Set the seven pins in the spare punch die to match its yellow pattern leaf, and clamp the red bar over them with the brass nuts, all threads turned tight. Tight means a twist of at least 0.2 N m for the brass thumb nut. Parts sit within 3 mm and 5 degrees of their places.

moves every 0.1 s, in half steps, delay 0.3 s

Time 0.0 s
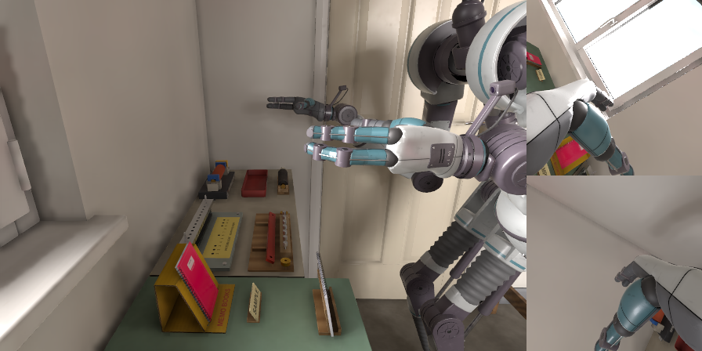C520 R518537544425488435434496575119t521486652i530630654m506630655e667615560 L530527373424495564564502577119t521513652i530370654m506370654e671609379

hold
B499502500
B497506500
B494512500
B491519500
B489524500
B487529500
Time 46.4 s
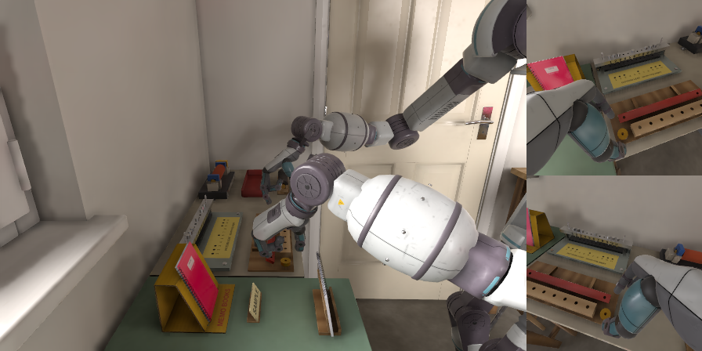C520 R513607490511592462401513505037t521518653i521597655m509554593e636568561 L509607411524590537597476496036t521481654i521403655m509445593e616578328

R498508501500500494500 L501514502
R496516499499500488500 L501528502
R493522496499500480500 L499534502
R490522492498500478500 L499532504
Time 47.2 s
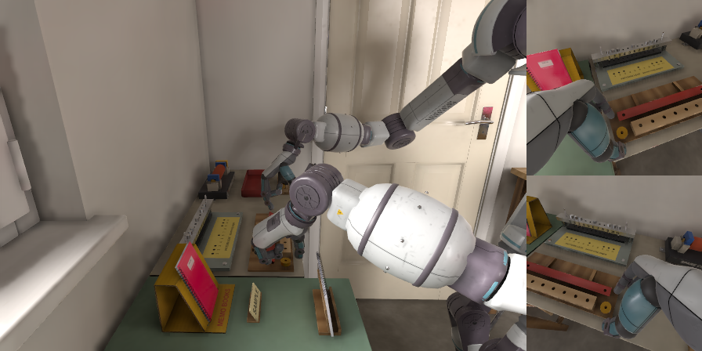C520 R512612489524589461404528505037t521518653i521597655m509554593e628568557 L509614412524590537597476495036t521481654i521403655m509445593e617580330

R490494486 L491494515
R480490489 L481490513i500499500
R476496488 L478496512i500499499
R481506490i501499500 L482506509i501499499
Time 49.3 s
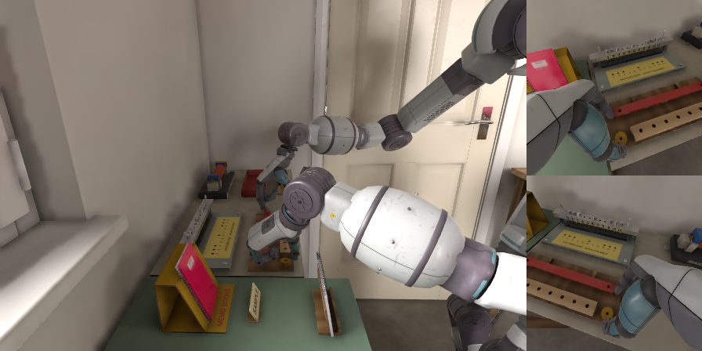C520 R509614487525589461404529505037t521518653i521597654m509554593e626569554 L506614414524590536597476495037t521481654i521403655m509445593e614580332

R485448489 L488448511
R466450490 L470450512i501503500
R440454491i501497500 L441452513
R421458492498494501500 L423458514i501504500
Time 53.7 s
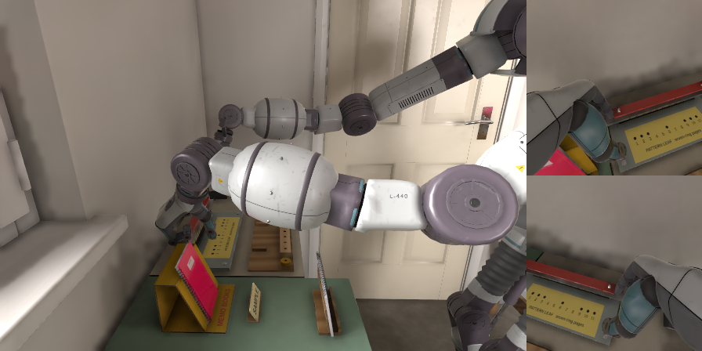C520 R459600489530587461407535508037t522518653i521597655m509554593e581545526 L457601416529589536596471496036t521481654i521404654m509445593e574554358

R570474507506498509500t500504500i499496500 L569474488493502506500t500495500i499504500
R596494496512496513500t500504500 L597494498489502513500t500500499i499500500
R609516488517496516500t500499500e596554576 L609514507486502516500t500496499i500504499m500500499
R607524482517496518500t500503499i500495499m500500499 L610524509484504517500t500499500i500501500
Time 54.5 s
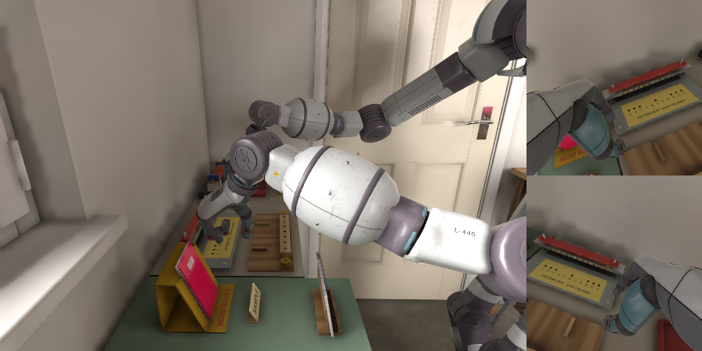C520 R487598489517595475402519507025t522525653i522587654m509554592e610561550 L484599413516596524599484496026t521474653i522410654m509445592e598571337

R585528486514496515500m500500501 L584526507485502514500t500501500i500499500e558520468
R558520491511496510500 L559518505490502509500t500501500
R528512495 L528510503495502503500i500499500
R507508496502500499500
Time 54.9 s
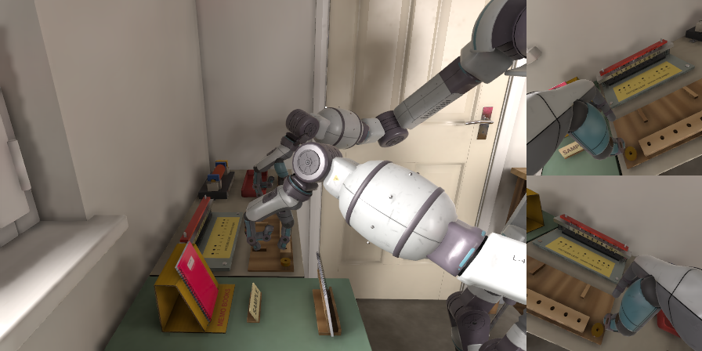C520 R508605486503599489400503506022t522528653i522586654m508554592e628567558 L507606415503599511600498496023t522472653i522411655m509445593e614578329

hold
hold
hold
hold
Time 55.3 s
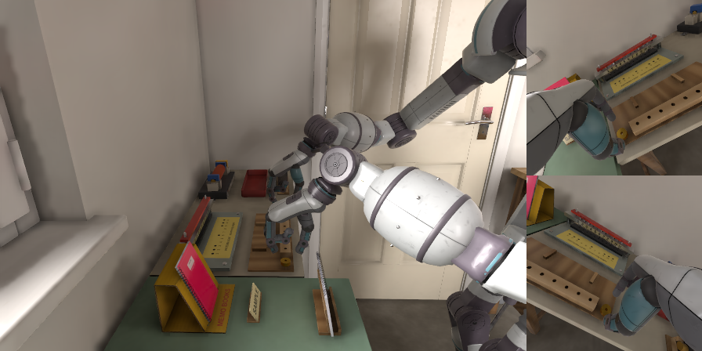C520 R514607485499600493400499505024t522527653i522588655m508554593e631568559 L512608415500600507600501495024t521473653i522411655m509445593e616578328

R500516500t500501500i500499500e501498502 L500516500t500498500i500502500
R500532500t500505499i500495499m500500498 L498532501t500494499i500505499m500500498
R500534500t500502500i500497500m500501500 L501536502t500497500i500502500m499500500
R500526500t500500501i500499500 L501526502i500501500
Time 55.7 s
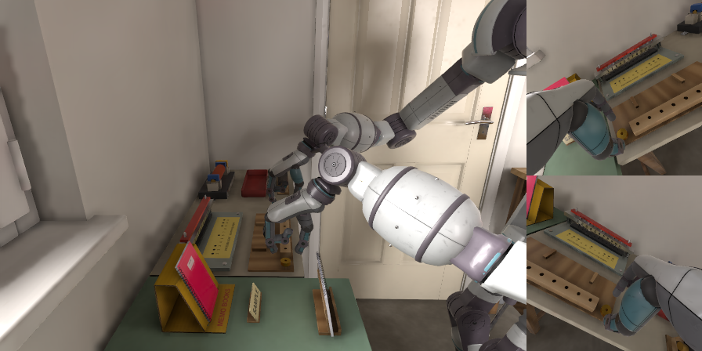C520 R514607485499600493400500505024t522527653i522588655m508554593e631567559 L512608415500600507600500495024t521473653i522411655m509445593e616579328

R502524501t500503500i500497500m500500499 L501524502t500497500i500504500m500500499
R502522501t500501500i500498500m500500501 L501522502t500499500i500502500m500500501
R500514500t500505500i500496500 L501512502t500496500i500504500
R498504499i501496500m500500501 Lt500497500i501503500
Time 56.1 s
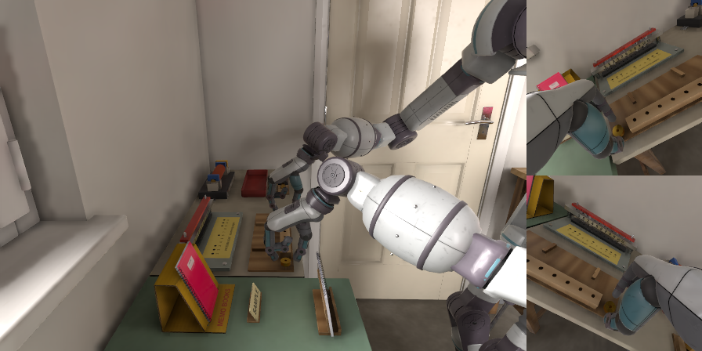C520 R514614485500600493400500505022t521528653i523586655m508555593e633569558 L512615415500600507600500495020t521470653i522413654m508445592e618580329

R499502498t500504500 L499502498t500497500
R501502498t500504500i501496500 Lt500497500i501504500
R501502498t500504500i500496500 L499502498t500497500
Rt500504500 L501502498t500497500i500504500
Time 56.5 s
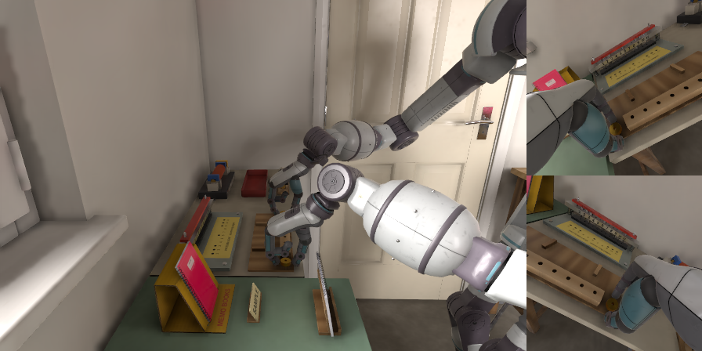C520 R514617485499600493400500505015t522533653i523582655m508554593e633570558 L512617415500600507600500495014t522466653i523417655m508446593e619580329

R499502496t500499500i499500500 L501502496t499500500i500504500
R499500496t500503499i501496499m500500499 Lt500499499i500503499m500500499
R499492498t500507498i501492498m500500496 L499492498t500494498i500506498m500500497
R498476501t501510497i502490497 L498476501t501489497i501509497m500501496
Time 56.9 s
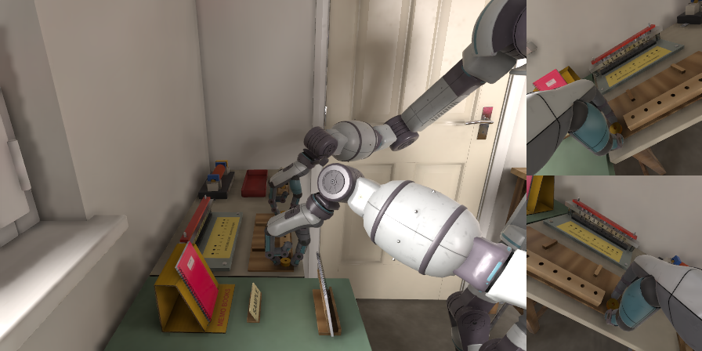C520 R514616485499600493400499505011t522536653i523580655m508554593e633570558 L512617415500600507600501495011t522464653i524419655m508446593e619580329

R492450502m500500496 L490450503t501491498m500500496
R480434503t501510498i501491498m500500496 L477436506m500500496
R447442502m500500496 L445444510m500500496
R410456497m500500496e426480470 L410458513m500500496e427472536
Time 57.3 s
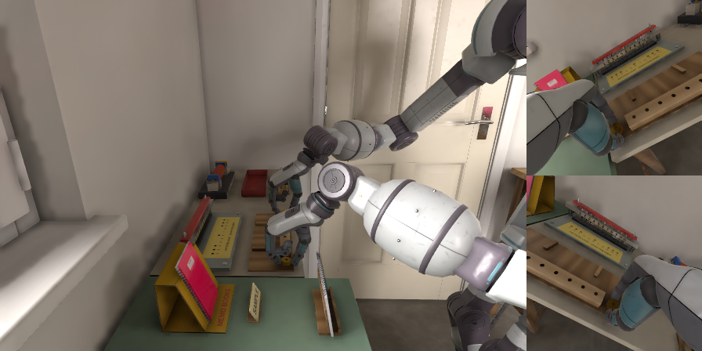C520 R514613484499600493400500505009t522537653i524578654m508554589e631569558 L511613415500600507600500495008t522462652i523421654m508446590e617580329

R391468495m500500496e415478460 L392468514m500500496e420466542
R387470496e416476456 L388470513
R391470495i502490497m500500496 L392470514t500492498m500500496
R393466495 L396466515
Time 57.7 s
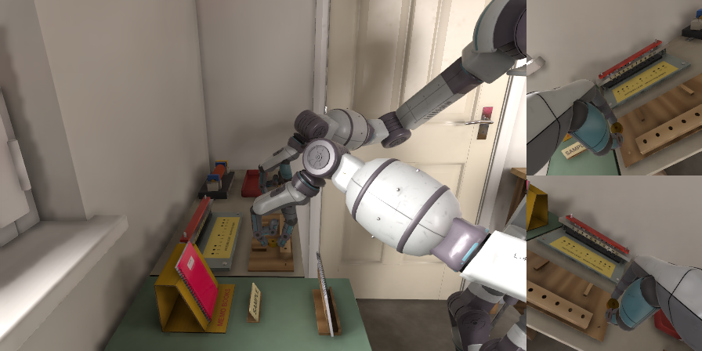C520 R500601484500600493400500505009t522537653i523579655m509555585e617564553 L497602417500600507600500495008t522462652i524422654m508446585e603574336

R395468494 L398468512m500500496
R398476496m500501498 L400474512
R413486498 L413484508m500499498
R430494500 L429492506
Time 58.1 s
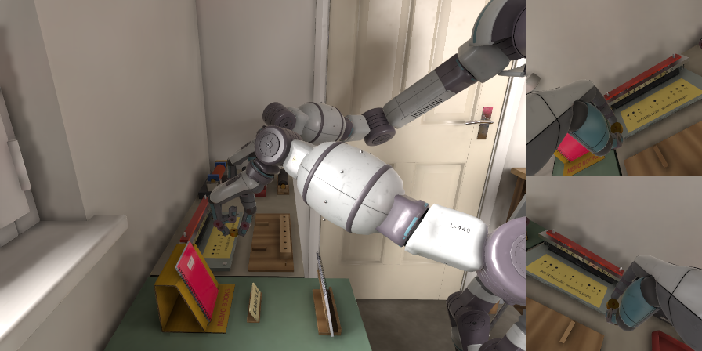C520 R476595484500600493400501505009t522537653i524578655m509555580e599558541 L474596420501600507600499495008t522462652i524422654m508445581e587565348

R440500501 L441500503
R445502502 L445502502
R457512503 L459512502
R474522503 L473520501
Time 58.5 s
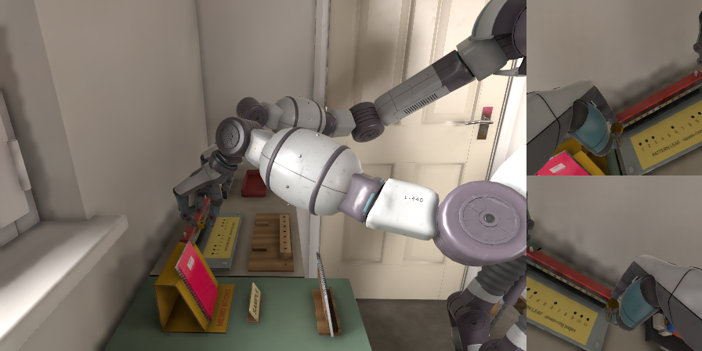C520 R458592483501600493400501505009t522537653i524578655m509556579e588552531 L456593422501600507600499495008t521462652i524422654m508445578e577557357

R487518499 L488518501
R496504501
Re502496508
Le500498494
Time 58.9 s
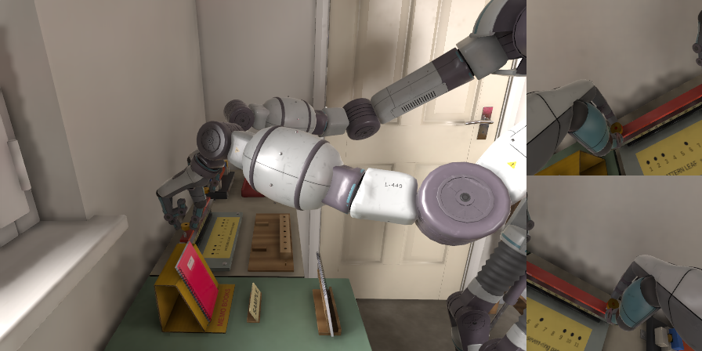C520 R450595483501600493400501505009t522537653i524578655m509556579e584550527 L448596422501600507600499495008t521462652i524422654m508445578e574555362

hold
hold
hold
hold
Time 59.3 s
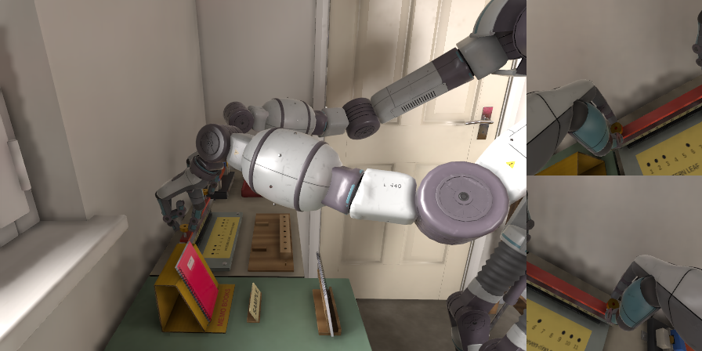C520 R450595484500600493400500505009t522537653i524578654m509556579e584549527 L448596422500600507600500495008t521462652i524422654m508445578e574554361

R502500499 L502500499
hold
R500502500 L500502500
hold
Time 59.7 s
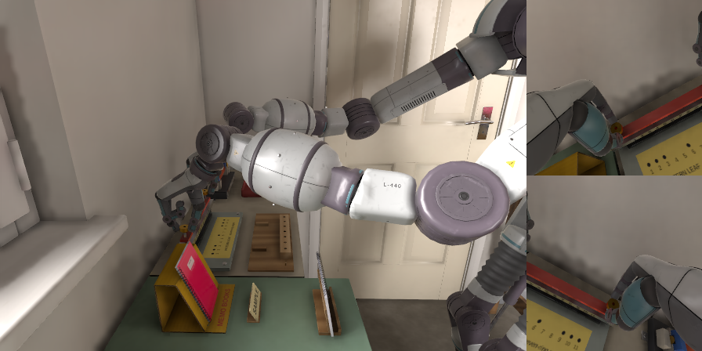C520 R450595484500600493400500505009t522537653i524578654m509556579e584549527 L448596422500600507600500495008t521462652i524422654m508445578e574554361

hold
hold
L499500498501500498500
R501500498 L499498496503500495500
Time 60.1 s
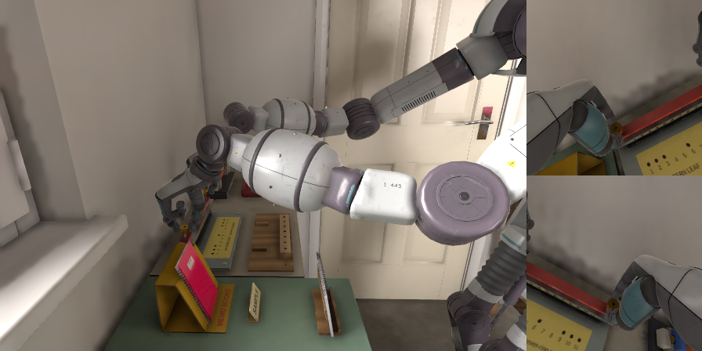C520 R450595484500600493400500505009t522537653i524578654m509556579e584549527 L448596422500600507600500495008t521462652i524422654m508445578e574554361

R501502498 L497498495504500493500
R502506499 L497504497
R501508502 L499510498
R500508500 L502510499
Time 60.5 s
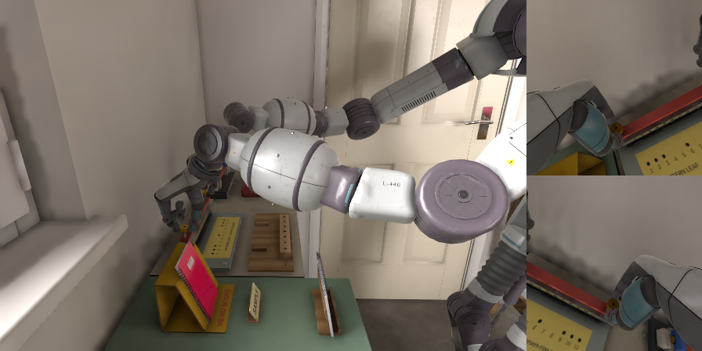C520 R450595483500600493400500505009t522537653i524578654m509556579e584550527 L448596422503600509600497495008t521462652i524422654m508445578e573553361

R500506500 L500508500
R500506500 L500508500
L500508500
R500502500 Lt502491498
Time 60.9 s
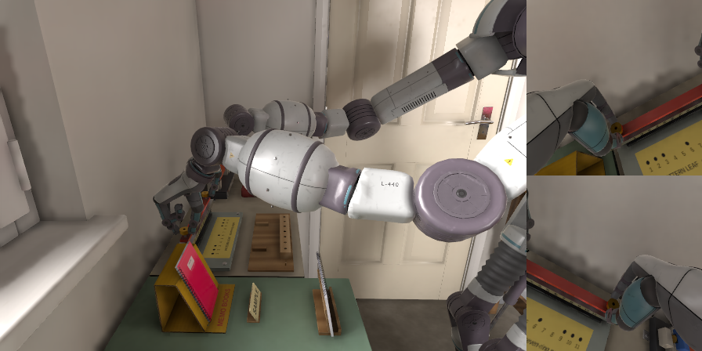C520 R450597483500600493400500505009t522537653i524578654m509556579e584550527 L448597422504599510600496495008t521462652i524422654m508445578e573554362

Rt502508498i501493498
Rt501504499i500496499
Rt501503499i500497499m500500501
Rt500502500i500498500 L500504500t500496499i500504499
R500502500500498500500t500501500i501499500m500500499 L500504500500498500500t499500500i500501500
Rt500499500i501500500m500500499 Lt500501500i500499500
L500502500500500500500t500501500
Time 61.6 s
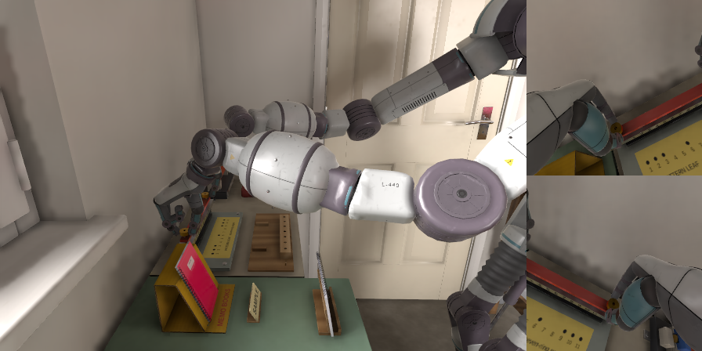C520 R450598483500600493400500505010t522537653i523580655m509556579e584550527 L448598421504599510600496495008t522462652i523422654m508445578e573554362

R499502490504502499500t500499500i500501500 L502502493494502502500i500499500
R502502475510502499500t500499500 L506502482483502506500t501501500i500499500
R510502466513500501500t500498500i499503500 L514500476484500508500
R520502472508500500500t500497500i499502500m500499506 L521500478491500504500t500502500i500499500m500501502
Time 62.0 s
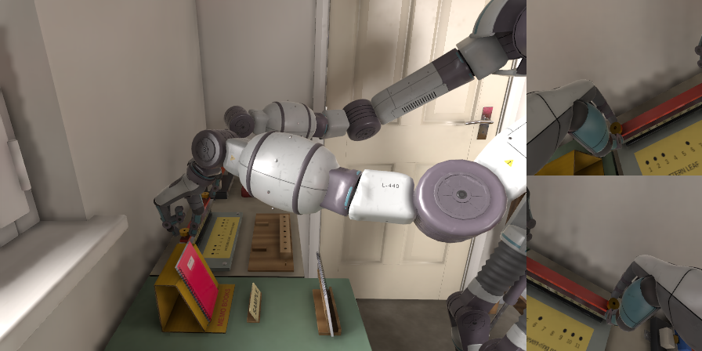C520 R450598483500600494400500504012t522536653i524580655m509556578e584550526 L448599421503600508600497495011t521464653i523420654m508445578e574554361

R525500500i499502500m500498509 L526498504t500503500i500498500m500501507
R527498540m500499511 L527498540500500500500m500502509
R508502564 L509502566i500498501m500502506
R476504574m500501505 L478502574i501505500m500501504
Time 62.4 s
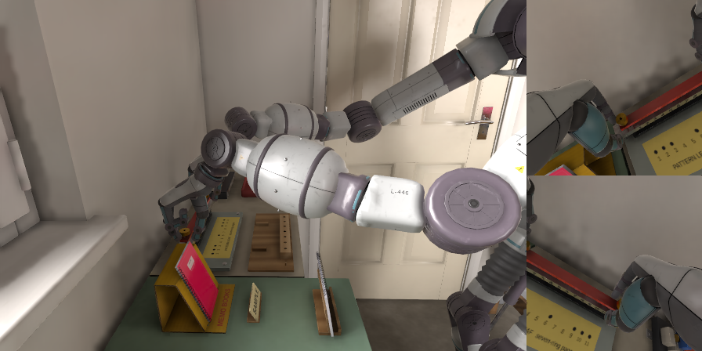C520 R454598478500600500400500505015t521533653i523583655m509554583e585552525 L452599417500600500600500495013t522466653i523419654m508446581e576557357

R453504556i499492498 L456500553i502513499m500499504
R445502504i499494499 L445498504m500500503
R457498453i499499500m500500501 L457498455i500501500m500500503e480470495
R489498424 L486500423t500500501m500499502e501494456
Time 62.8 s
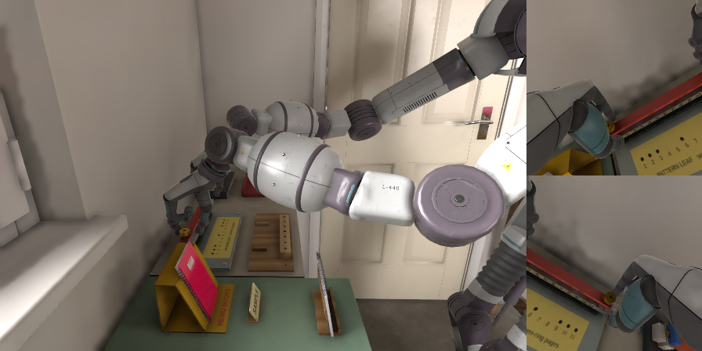C520 R450599490500600500400500505016t521533653i523584655m509554591e584550528 L448599429500600500600500495015t522467653i523416655m508447588e573554367

R523498430 L521500428m500499502
R551500451t512505501e528528520 L547504451t490496500
R551498499t508507500e536522544 L551500499t493494499i500499500
R541500547t502502500m500500501 L541500547t498498500
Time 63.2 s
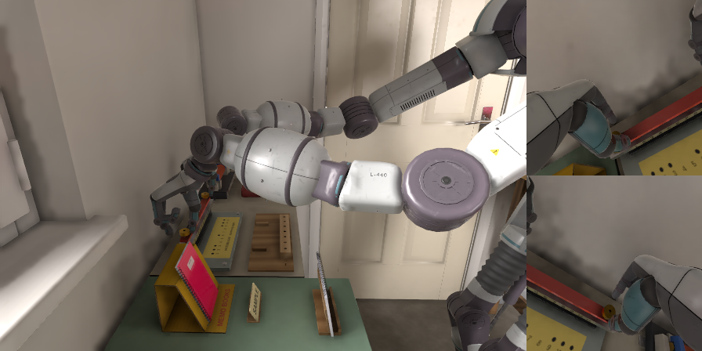C520 R448599480501600500400501505022t516527653i523584655m509554592e581549521 L446599419500600500600500495020t526472654i523417655m509446592e572553362

R512504569t499500500 L514502569t499500500m500500501
R476506573 L477502572i501505499
R453506551i499490498 L455502549i502513498
R446500498i500495499 L444498500i501508499
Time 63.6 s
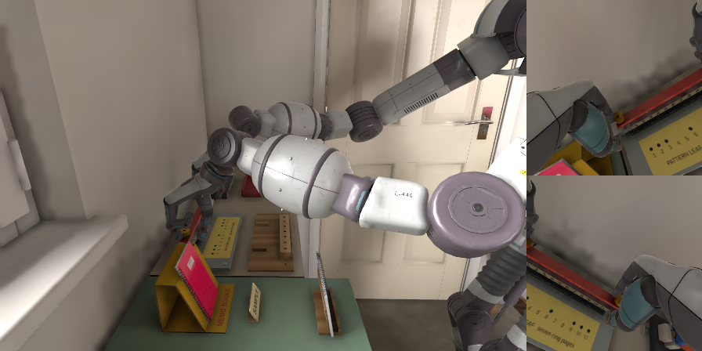C520 R454598482499600500400499503020t523533653i524593656m509554593e586552529 L453599421499600500600501497021t521467654i521405656m509446592e577557359

R457496453i500499500 L457496453i500501500
R489498424 L487500427
R524500432i500501500 L521502430t495497499
R549500452t512506500e528530522 L546500453t490492498e532532434
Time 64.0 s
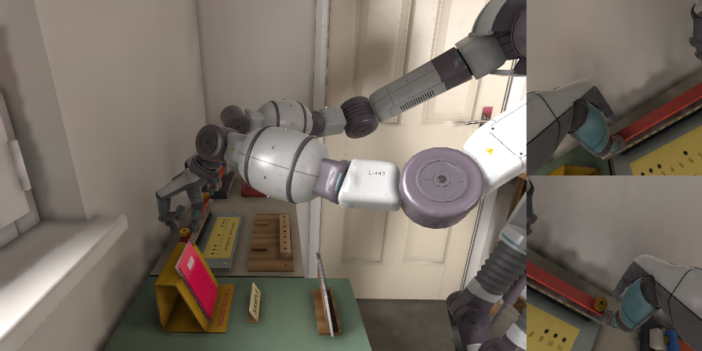C520 R445598487501600499400501505018t517531653i523583655m509554593e580547523 L443599426500600500600500495018t526471654i523418655m509446593e570551368

R552500501t508507499 L552500501t496494498
R543502547t502502500 L543504547t500499500
R511500567t499500500 L512500569
R475504571i499496499 L476498574
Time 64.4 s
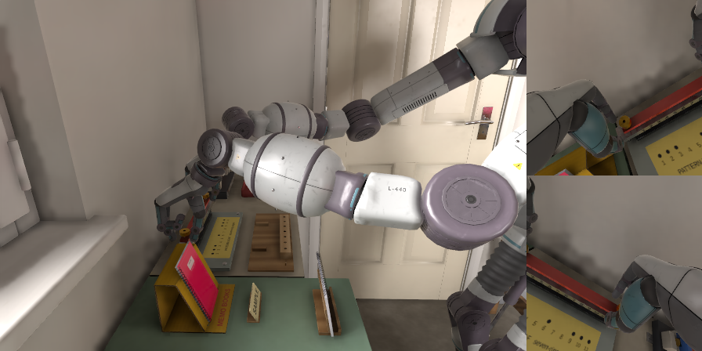C520 R453598478500600501400500505016t523532653i523584655m509554593e584552525 L451599416499600501600501496015t521467653i523417655m509446593e576557357

R453506549i499489499 L455502549i502513498
R446502500 L444500500i501507499
R459496453i500499500 L457498453i500501500
R489498424 L487500427
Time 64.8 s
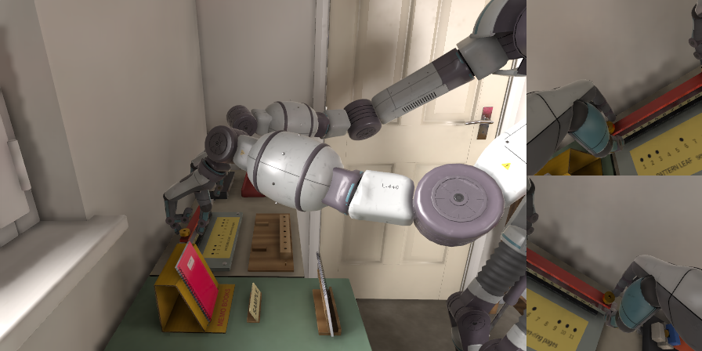C520 R450599490500600500400500505017t522533653i523585655m509554593e584549529 L448599429500600500600500495017t521468653i523416655m509446593e572554367

R524500432 L523502430
R549500452t513506500e528528520 L548502452t490493498e533530436
R551500499t508507499 L552500501t495494499
R541500547t502502500 L541502547t499498500
